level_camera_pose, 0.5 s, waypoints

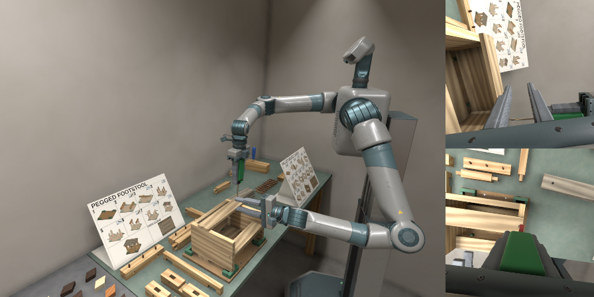R 79 523 1132, -1 100 0, 59 0 81, 42. L 74 563 973, -81 11 58, -8 -99 7, 34. Base. Camera 823, 0 31 95, 100 -1 0
R520631533499600500559500581042 L519641493419511558492401507034 B500500500

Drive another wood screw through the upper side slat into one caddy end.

R520633533500600500560500580032 L518641493
